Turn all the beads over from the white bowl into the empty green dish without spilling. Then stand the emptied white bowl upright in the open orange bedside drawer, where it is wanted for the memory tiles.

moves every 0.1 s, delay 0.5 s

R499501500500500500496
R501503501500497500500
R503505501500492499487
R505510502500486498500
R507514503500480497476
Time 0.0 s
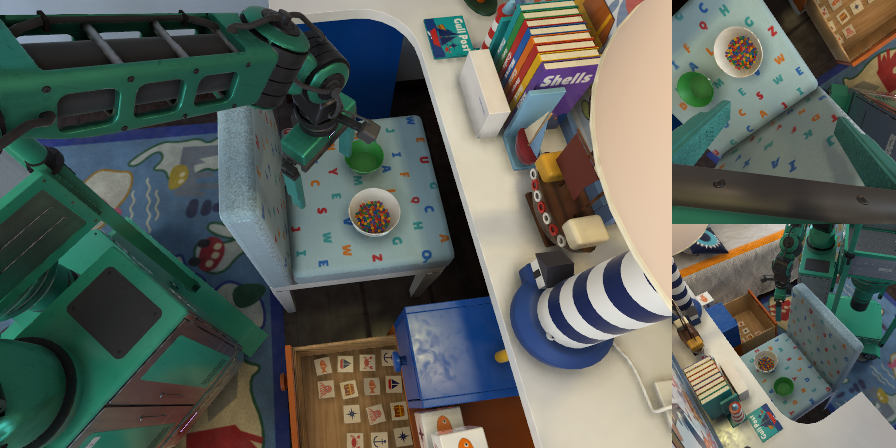C566 R494677353500600500439500421128e428551297

R510518503501474497500
R512519502501471496488
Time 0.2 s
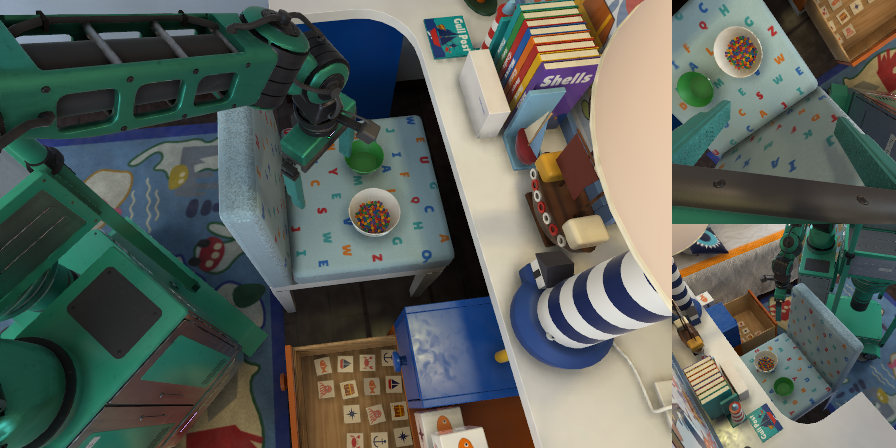C566 R494677352500600500439500421128e428551297

R512521503501470496500
R511521504500470496489
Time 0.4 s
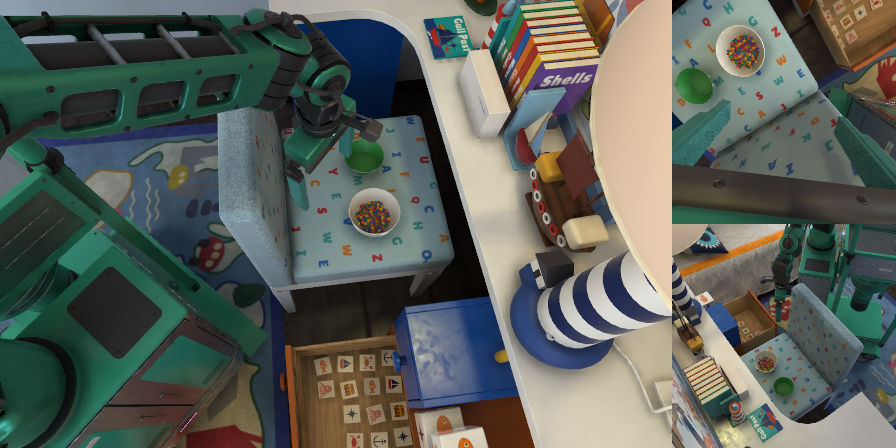C566 R495679353501600500448501414115e428552298

R511522503500470496500
R510522504501469495488
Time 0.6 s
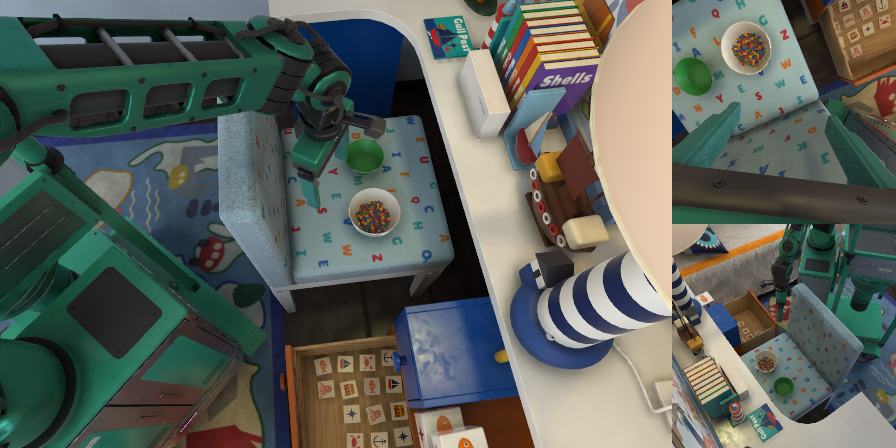C566 R497681353503600501460502408104e429552300

R509522503501470495500
R507522504501471495488
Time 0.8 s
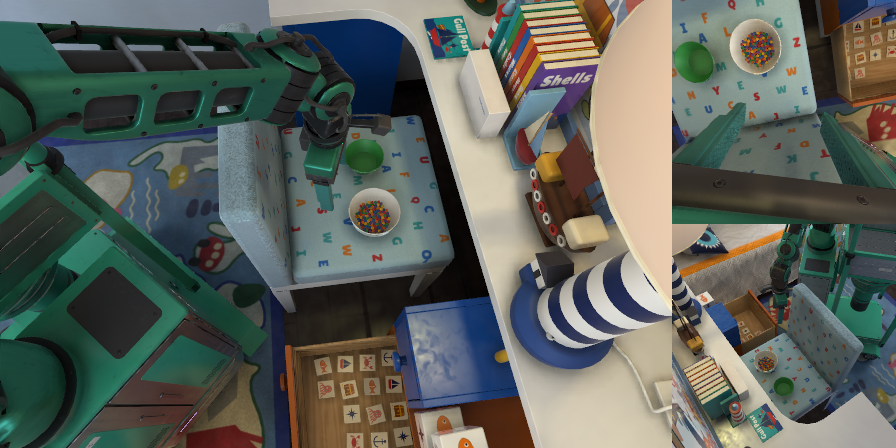C566 R499686354505600503482503402092e430554301

R507524504501470495500
R506524504500470495488e512514507
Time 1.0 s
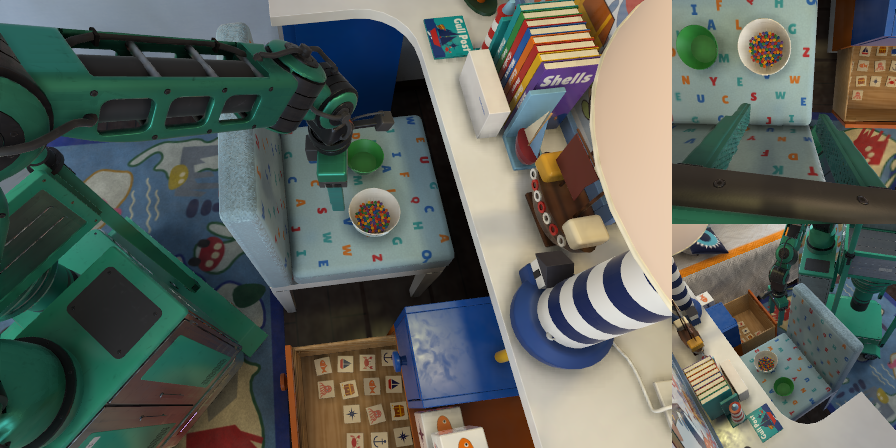C566 R502690354507600504505504400081e431556303

R505525503500471494500e512514507
R504525504501470494491e513514505
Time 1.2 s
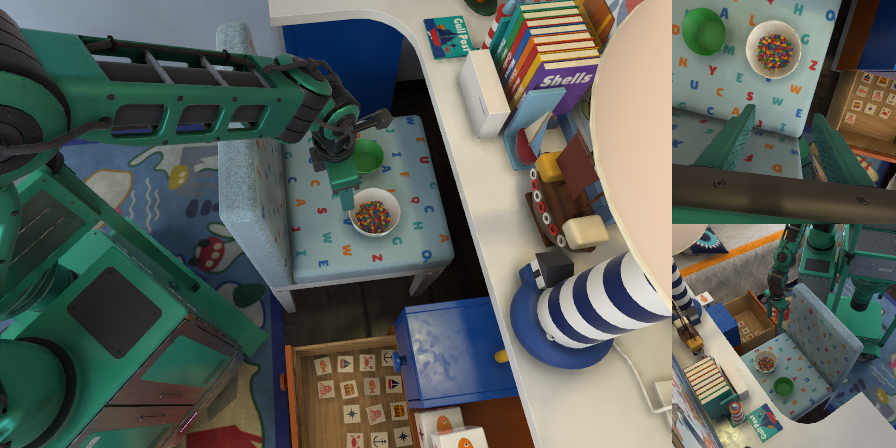C566 R504695355509599507528504404069e433558305

R503527503501470494500
R500527504501470494500
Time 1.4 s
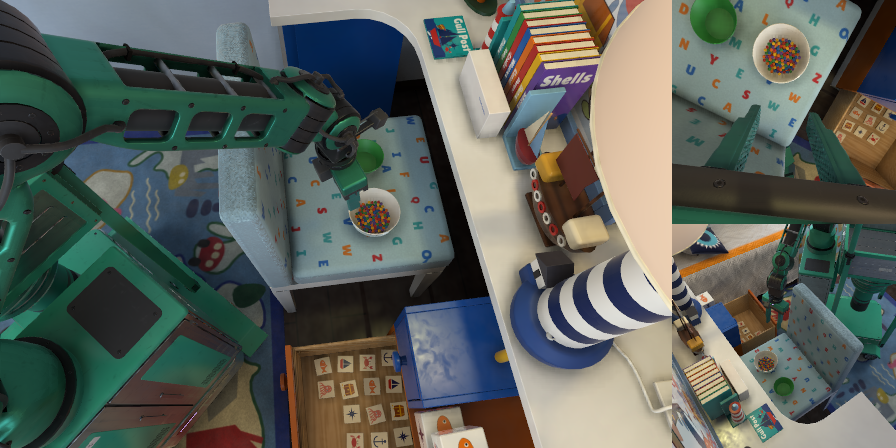C566 R506700356511599510549503413057e434560307

R499528503501470493500
R498528504501470493500
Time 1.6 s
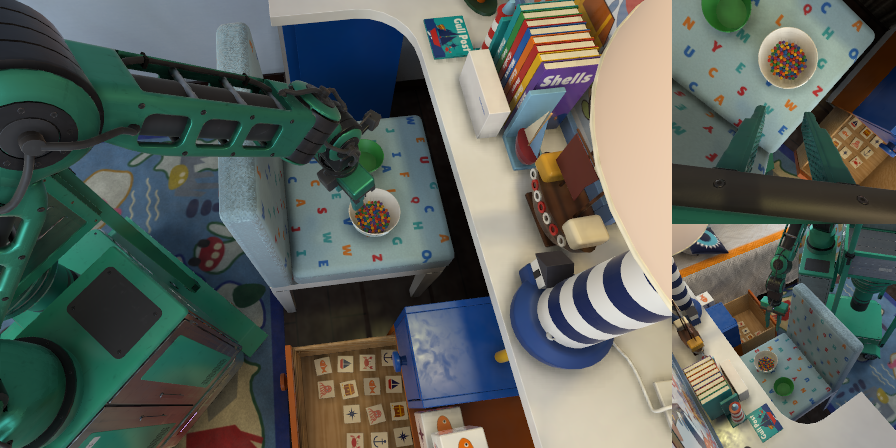C566 R507705357512599512567501426045e436563309

R498529505501470493500
R497532505501470493500
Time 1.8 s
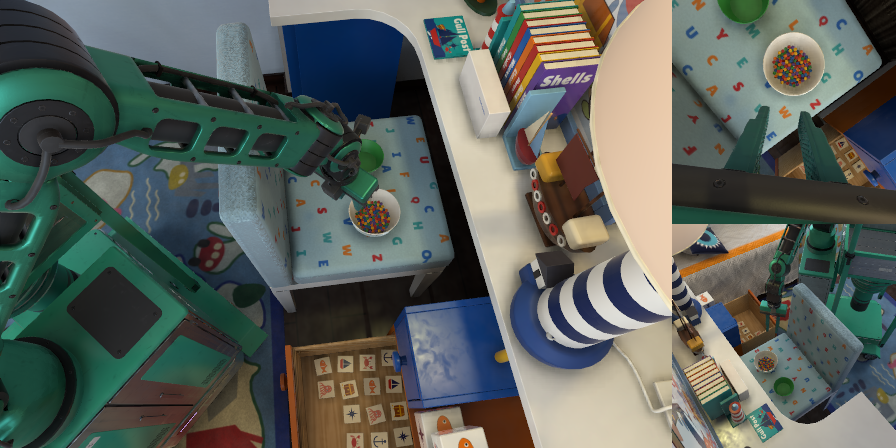C566 R508711357513598516582498443036e438566311

R497535506502473493500
R498538508501477494500
